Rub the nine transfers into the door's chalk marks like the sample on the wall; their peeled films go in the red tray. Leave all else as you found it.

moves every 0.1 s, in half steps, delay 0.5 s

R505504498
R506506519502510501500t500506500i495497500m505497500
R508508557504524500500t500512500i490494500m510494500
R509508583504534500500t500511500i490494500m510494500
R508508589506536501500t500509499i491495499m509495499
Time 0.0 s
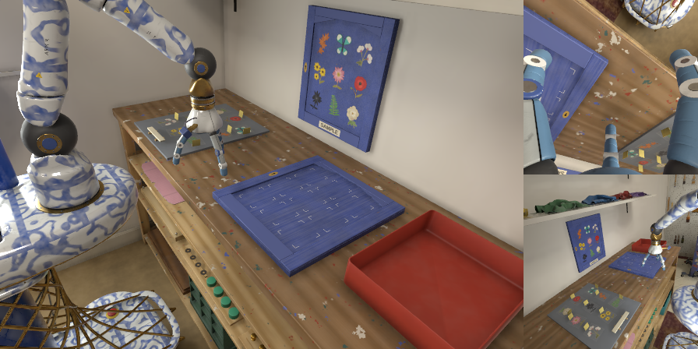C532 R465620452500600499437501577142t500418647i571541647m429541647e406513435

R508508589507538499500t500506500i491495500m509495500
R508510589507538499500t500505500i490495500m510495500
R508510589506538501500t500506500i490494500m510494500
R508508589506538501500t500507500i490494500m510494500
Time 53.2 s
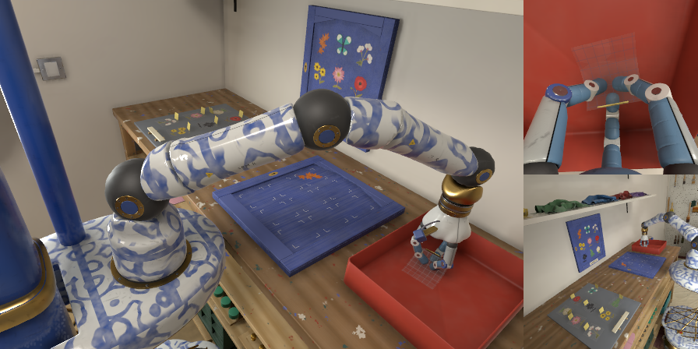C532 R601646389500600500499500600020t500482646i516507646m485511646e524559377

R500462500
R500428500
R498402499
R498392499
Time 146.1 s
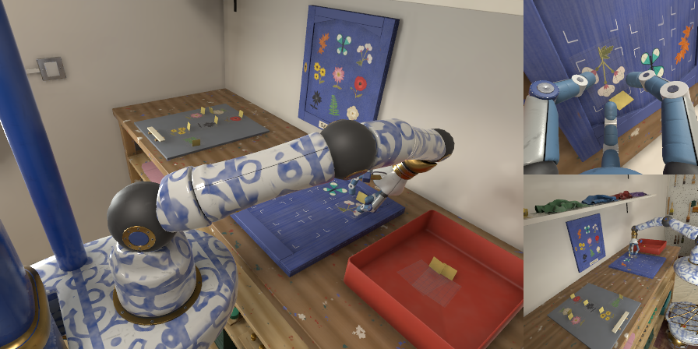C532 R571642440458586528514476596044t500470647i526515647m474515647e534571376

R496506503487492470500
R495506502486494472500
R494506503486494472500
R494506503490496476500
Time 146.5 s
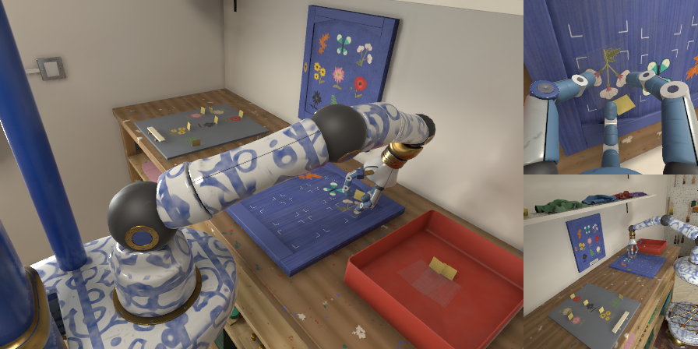C532 R571643441474596512497486599044t500470647i526515647m474515647e530562380

hold
hold
hold
hold
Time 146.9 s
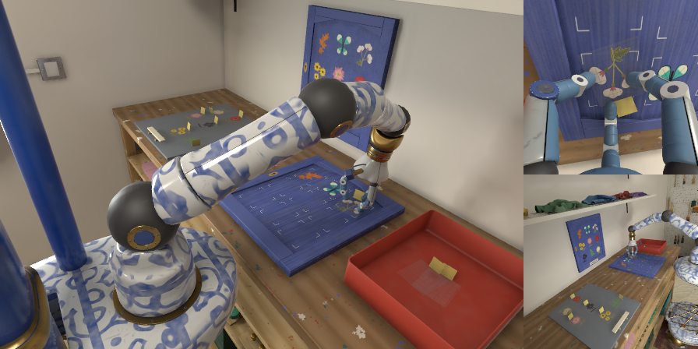C532 R571644441492600503491496600044t500470647i526515647m474515647e524553383

R500488500t500506500i496497500m505497500
R501474498
R501466498t500506500i496497500m505497500
R500466500t500505500i495497500m505497500
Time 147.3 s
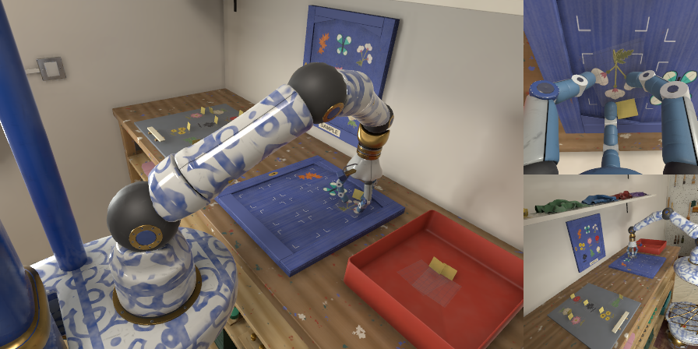C532 R570645442500600500489500599044t500470647i526515647m474515647e523551384

R500466500t500504500i495498500m504498500
R500470500t500504498i495497498m506497498
R500482500t500512495i486492493m515492493
Rt500500501i499499500m501500500
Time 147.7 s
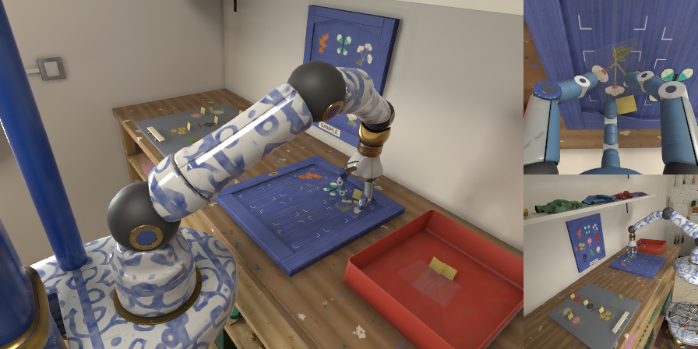C532 R570640441500600500489500599034t500476647i522513647m478512647e521549384

R500500500t500497502
hold
R500502500
R500506500497506501500
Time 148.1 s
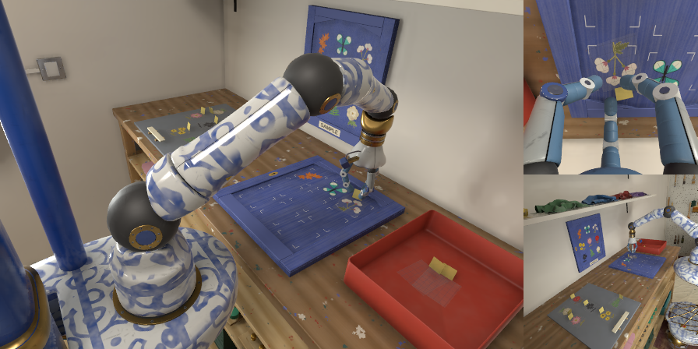C532 R571634442500600500490500599023t500481646i517510646m483510646e520547383

R503510504496522503500m499500500e494504519
R506516510497542505500e490508535
R507516517497558505500e484510550
R512510525496568503500e477512558
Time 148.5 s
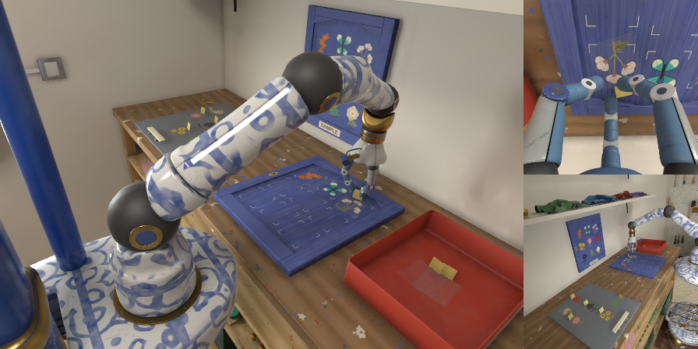C532 R570633442499600500490500599022t500480647i516509646m484510646e520547383

R513498535498570499500e474512561
R512488536500560496500e471508553
R510486533501546494500e473504540
R506492522501528494500e482500524
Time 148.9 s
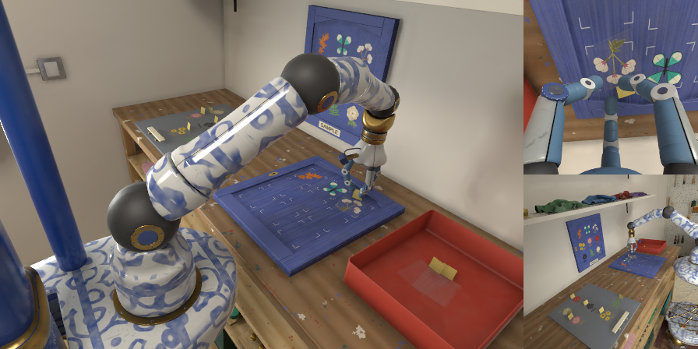C532 R571636443497600499516502599023t500480647i517509646m483510646e519549390

R501498510
hold
R500500500
hold
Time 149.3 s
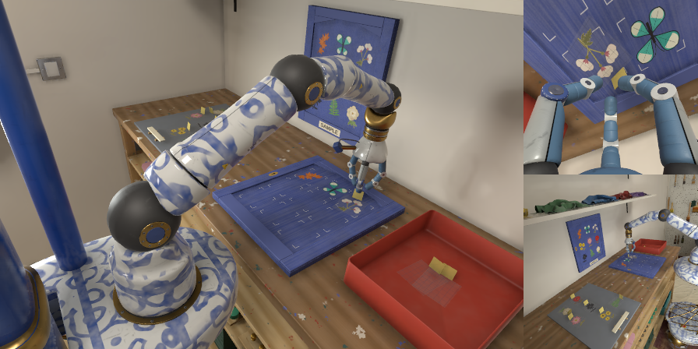C532 R574633450499600499556501583023t500480647i517509646m483510646e514552401

R500506500
R506524501
R511540504502502501500
R510544503
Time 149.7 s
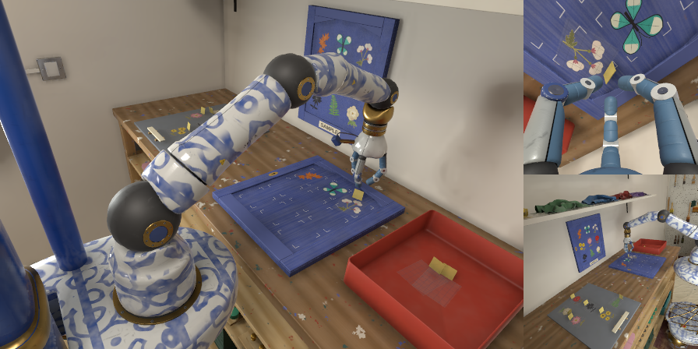C532 R574633452500600500560500580023t500480647i517509646m483510646e513552402

R503538499500500500500
R497532496
R497530496
R498520499
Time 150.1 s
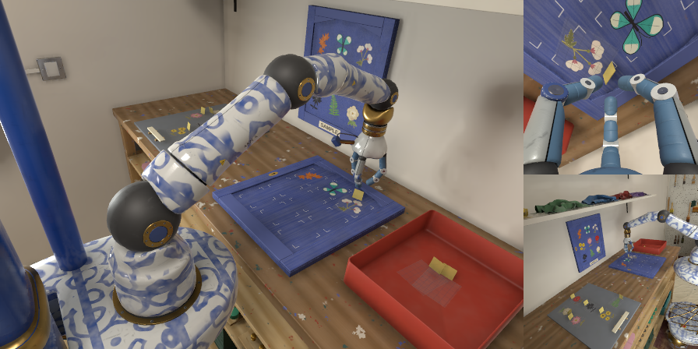C532 R575637452500600500561500580023t500480647i517509646m483510646e514555403

R500508500
hold
hold
R497500496t500506500i496498500m504498500
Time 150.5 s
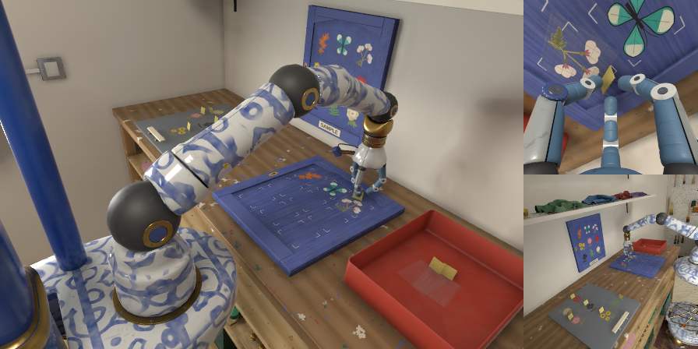C532 R576643452500600500560500580023t500480647i517509646m483510646e515557404

R496500495
R496500495t500506500i496498500m504498500
Rt500506500i496498500m504498500
Rt500506500i496498500m504498500
Rt500506500i496498500m504497500
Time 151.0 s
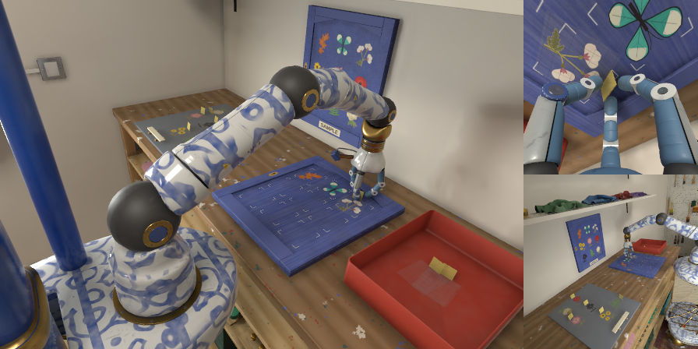C532 R576645452500600500560500580023t500480647i517509646m483510646e515557404

Rt500506500i496497500m504497500
Rt500501500i496497500m504497500
Rt500500499i500499500m505497500
Ri501500499m506496499
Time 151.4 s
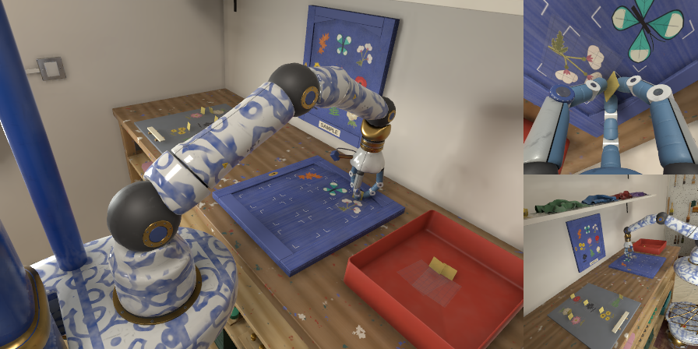C532 R575644451500600500560500580009t500489647i511507647m488507647e515556403

R501502498500504500500t500506497i495497497m504497497
R508502493500514500500t500513494i486492492m511492491
R517504489500526500500t500520489i478487485m519488484
R521506486500534500500t500523486i475484480m524485479
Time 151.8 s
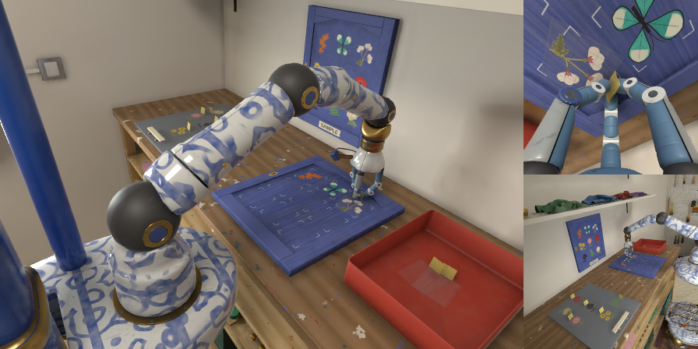C532 R575644451500600500560500580004t500491648i509506648m491506648e515556403

R519506486503534499500
R511502488510526490500
R503500490516514479500
R495500493520506472500
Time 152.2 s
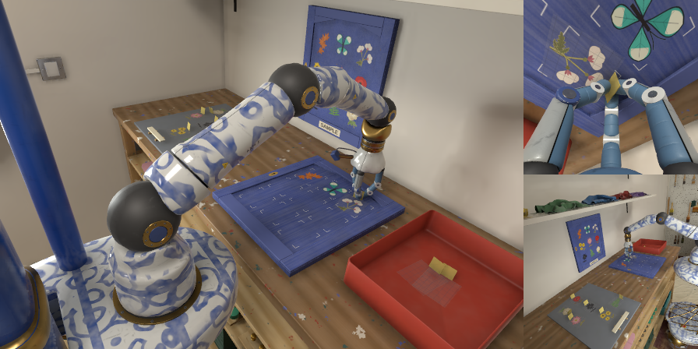C532 R576644450500600500566500575000t500493647i506505646m494505646e515557403

R494500494521502470500
R492500493521500470500m523484480
R492498493521500470500
R490498492521502470500
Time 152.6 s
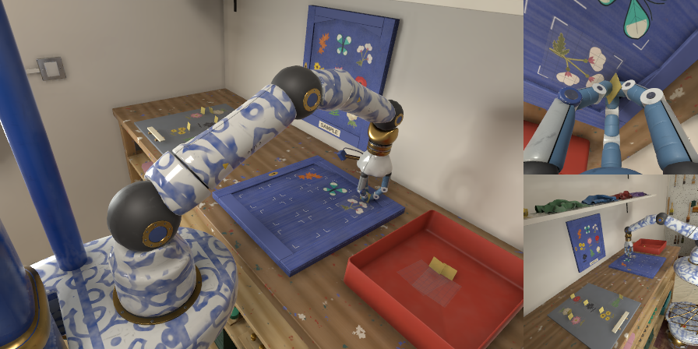C532 R579645448505600504580494560000t500494646i505506646m495506646e514552401

R490500492521500470500
R490500492521500470500
R490500492521500470500
R490500492521500470500
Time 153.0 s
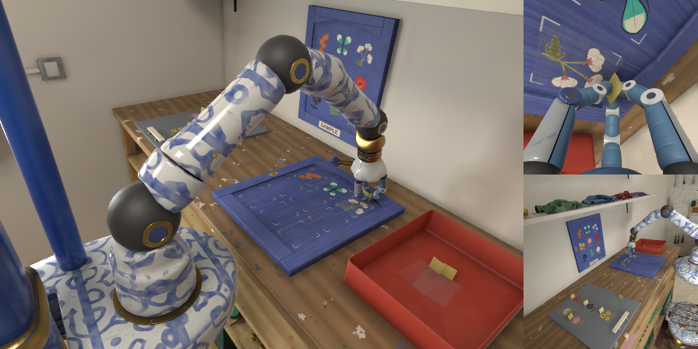C532 R579644447525595518576469556000t500495646i505507646m495506646e507540396

R490502492519500474500
R494504494513500484500
hold
R502502501501500498500
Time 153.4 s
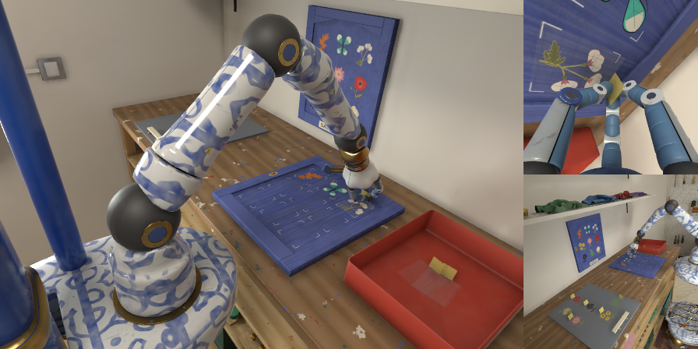C532 R577643446544584532568446550000t500495646i505507646m495506646e503534392

hold
hold
hold
hold
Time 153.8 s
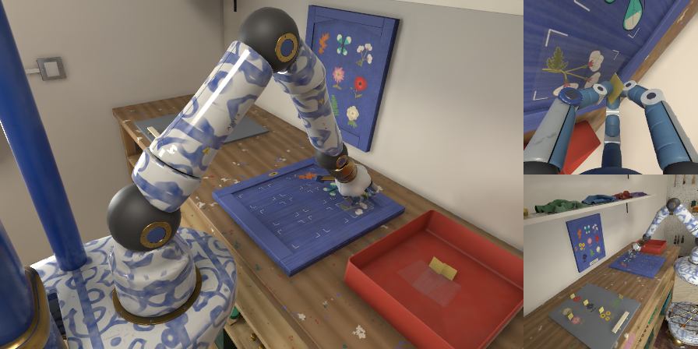C532 R576642445556572541559431543000t500495645i505507646m495507646e503533390

Rt500510494i487490491m513491491
Rt500499500i499500500m501500500
Ri501500500m499500500
Rt500499500i501500500m499500500
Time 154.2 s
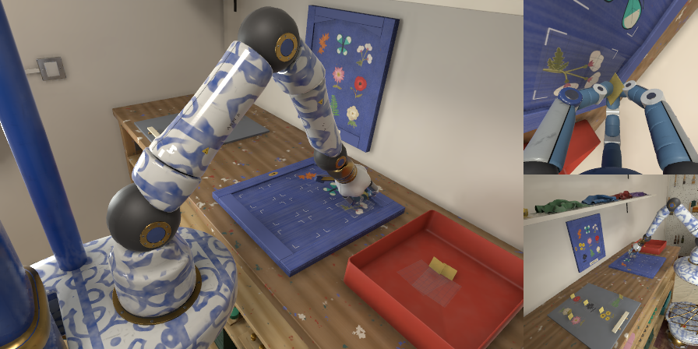C532 R576642445556572541558431543000t500495645i505507646m495507646e503533390

Rt500498500i501500499m499500499
Rt500497500i502500499m498500499
Rt500493500i505500499m495500499
Rt500492501i507499500m494500500
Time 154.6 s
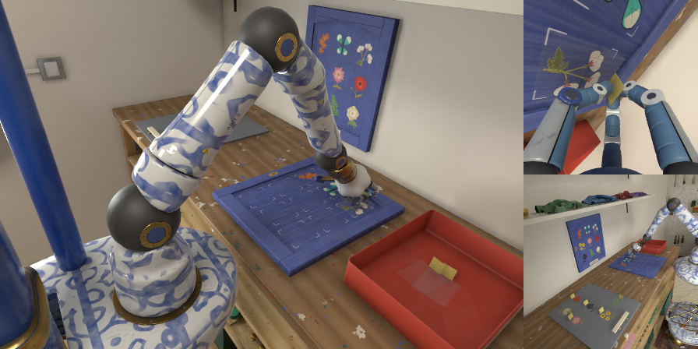C532 R576642445556572541558431543002t500494646i506508647m493508647e503533390

Rt500492501i505499501
Rt500494501i503499501m497499500
Rt500497501i501498500m500498500
Rt500504499i495495497m505496497
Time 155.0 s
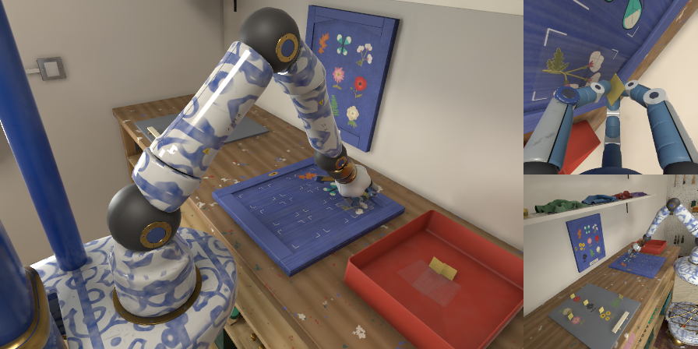C532 R576642445556572541558431543006t500491646i508509646m492509646e503533390

Rt500510496i487491493m513492493
Rt500516492i480487487m520488487
hold
R503502499t500507496i490493492m511493492
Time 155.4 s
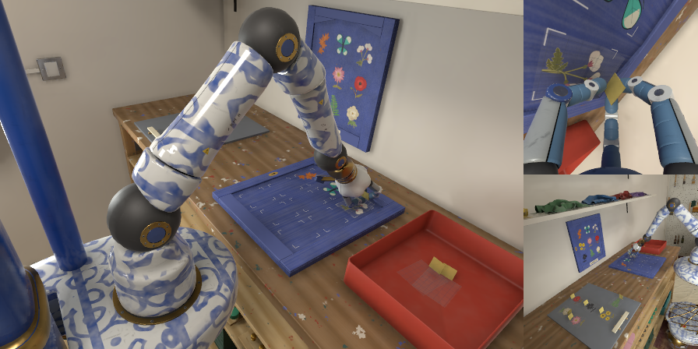C532 R576642445556572541558431543016t500484646i513509647m486509646e503533390

R505500498t500495501i502500499m499499499
R508498493499498502500t500483503i515507503m485507503
R506496485496496507500t500479504i520510504m480511504
R503494481492492511500t500482503
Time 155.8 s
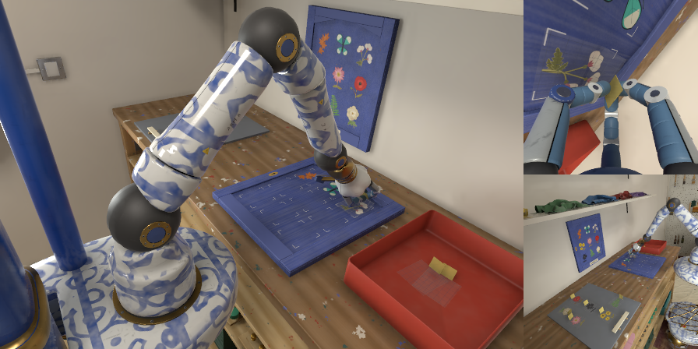C532 R576642445556572541558431543000t500492643i506505643m494505643e503533390

R501494482491486513500t500491501
R501494485488480514500t500498500
R501494485488478514500
R501496487486476513500
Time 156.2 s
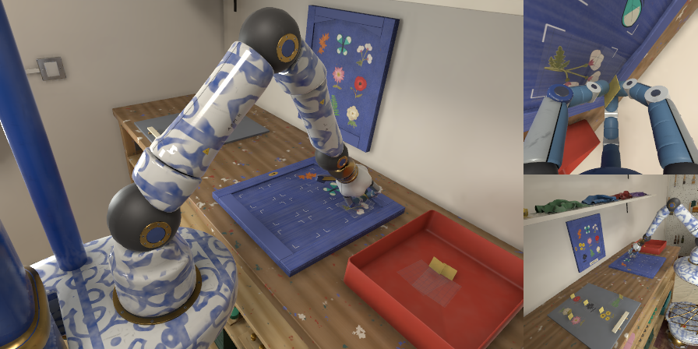C532 R577641444555573541559432544015t500482645i512507644m488507644e504532388

R501496487485474515500
R501496489483472514500
R500498491483470514500
R498500495487470516500
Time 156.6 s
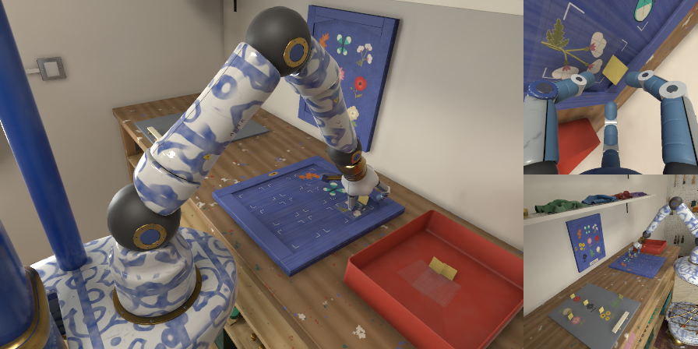C532 R577640440541582540559443557044t500470647i526514647m474515646e508532378

R498504495495470518500
R497506496500470521500
R496506498500470521500
R496508503501472523500
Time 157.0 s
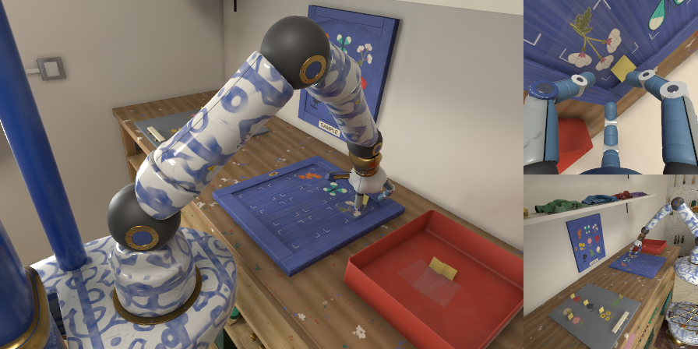C532 R576639438526590536551456574044t500470647i526514647m474515646e513535371

R496510503502474526500
R497510501504474530500
R496510503504474530500
R497510505503476527500
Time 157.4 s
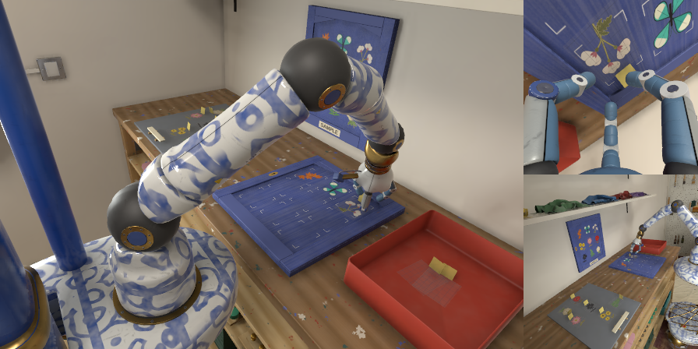C532 R575640437508593537541464584044t500470647i526514647m474515646e521542365

R496510511501478523500
R496510511500480521500
R495510513499480518500
R492508514495478509500
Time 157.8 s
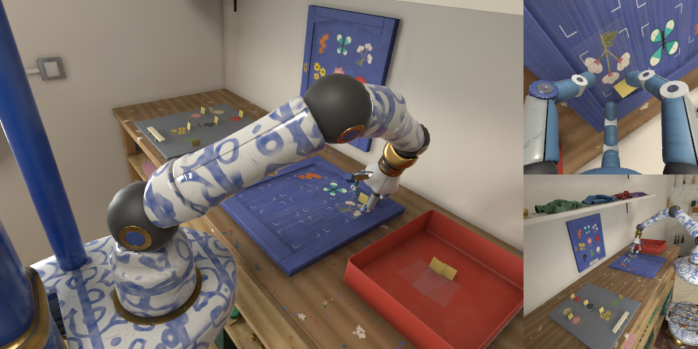C532 R574641437483591537530469590044t500470647i526514647m474515646e530555364

R489506517488474493500
R490504515484478480500
R493504508485484473500
R496506503486488472500
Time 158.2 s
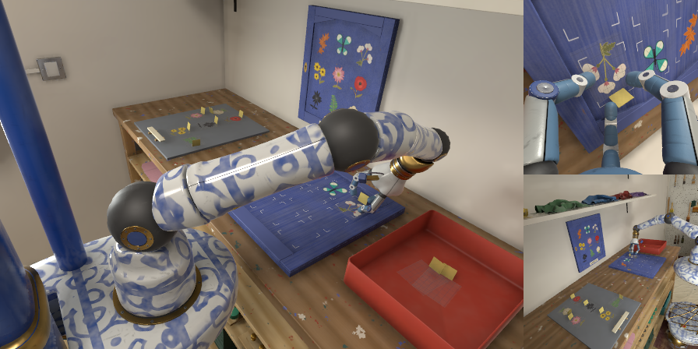C532 R572642439460586533519473594044t500470647i526514647m474515646e534568372

R497506501486490472500
R498506504487492470500
R496506503487494470500
R494508503487494470500
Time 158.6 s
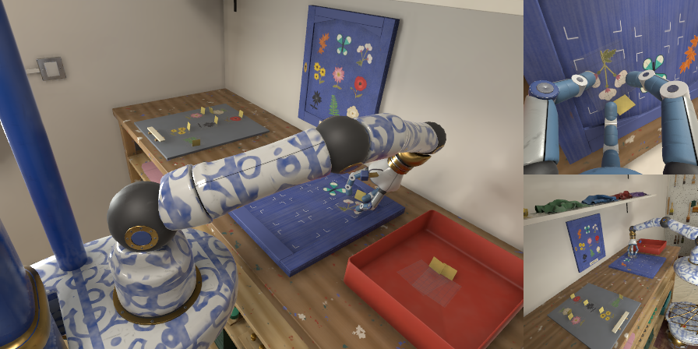C532 R571643442463591520504480598044t500470647i526514647m474515646e532567379

R494508503486494472500
R496506503489496478500
R497502501495498488500
hold
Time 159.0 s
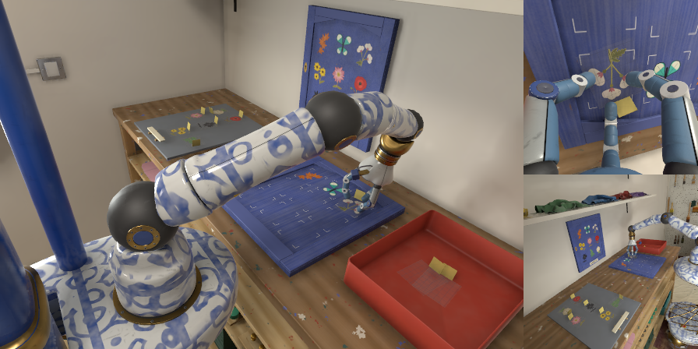C532 R571644442484599507493491599044t500470647i526514647m474515646e527557382

hold
hold
R500488500t500505500i495498500m504497500
R500474500m509495500
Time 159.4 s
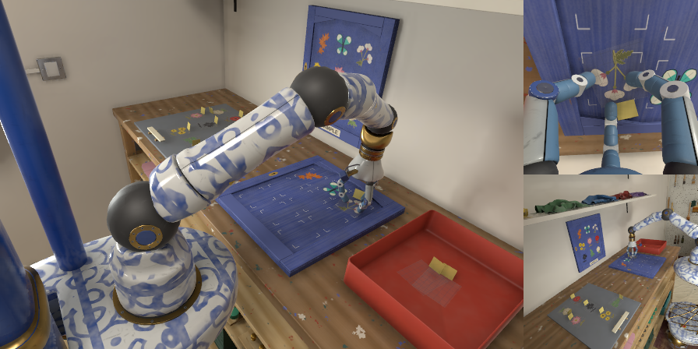C532 R571645442499600500489500599044t500470647i526514647m474515646e523551385

R500466500t500505500i495498500m506497500
R500466500t500505500i495497500m504497500
R500466500t500505500i496497500m503498500
R498470499t500508497i489494495m511493495
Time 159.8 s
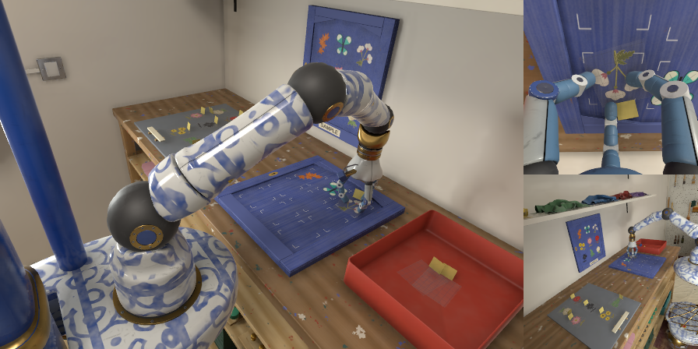C532 R571644442500600500489500599042t500471647i525514647m475515646e522551385

R500482500t500502500i498499500m502499500
Rt500507497i491495496m508495496
Rt500498501i504502502m496502502
R500502500t500498501
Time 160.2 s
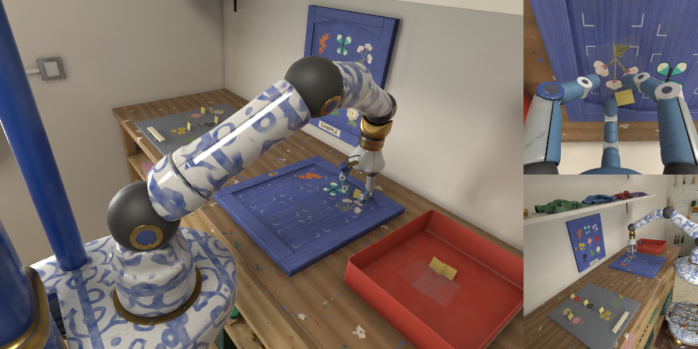C532 R571636442500600500489500599026t500479647i518511647m482510646e520548384

hold
R500504500499506502500i502501501
R503510504498524504500m499501501e494502519
R509514509495546504500e488508539
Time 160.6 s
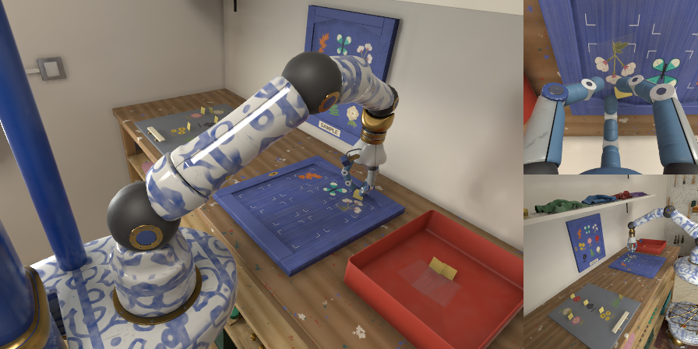C532 R571634442500600500489500599014t500484645i512507644m488507644e520547384

R511514517495564504500e483512552
R512506527497572501500e477514558
R515496535499570497500e474514561
R513486539500560496500e473512554
